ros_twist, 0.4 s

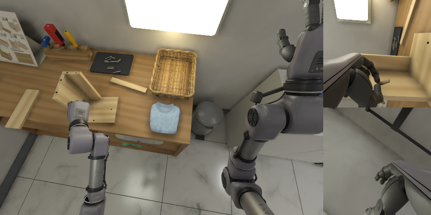R 525 -287 1330, 100 -5 -1, 2 14 99, 68, tips 14 5 124, 24 88 126, 5 88 125, -15 88 121, -37 89 109. L 483 388 931, 39 71 -59, -92 26 -30, 0, tips 16 -36 109, 21 -53 109, 5 -44 65, -12 -42 57, -28 -39 52. Base. Head 0 66. Camera 220 0 1528, 41 0 -91, 0 -100 0

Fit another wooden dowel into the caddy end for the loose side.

right_twist: {linear: {x: 0.000, y: 0.000, z: 0.000}, angular: {x: 0.00, y: 0.00, z: 0.00}}
right_gripper: {position: 0.069}
right_thumb: {thumb_x: 0.000, thumb_y: 0.000, thumb_z: 0.000}
right_index: {index_x: 0.000, index_y: 0.000, index_z: 0.000}
right_middle: {middle_x: 0.000, middle_y: 0.000, middle_z: 0.000}
right_ring: {ring_x: 0.000, ring_y: 0.000, ring_z: 0.000}
right_little: {little_x: 0.000, little_y: 0.000, little_z: 0.000}
left_twist: {linear: {x: -0.026, y: 0.045, z: -0.106}, angular: {x: 0.20, y: 0.02, z: 0.13}}
left_gripper: {position: 0.000}
left_thumb: {thumb_x: -0.005, thumb_y: 0.002, thumb_z: 0.002}
left_index: {index_x: 0.000, index_y: -0.003, index_z: 0.002}
left_middle: {middle_x: 0.000, middle_y: 0.000, middle_z: 0.005}
left_ring: {ring_x: 0.000, ring_y: 0.003, ring_z: 0.005}
left_little: {little_x: -0.001, little_y: 0.003, little_z: 0.005}
cmd_vel: {linear: {x: 0.000, y: 0.000}, angular: {z: 0.000}}
head: {pan: 0.00, tilt: 0.00}
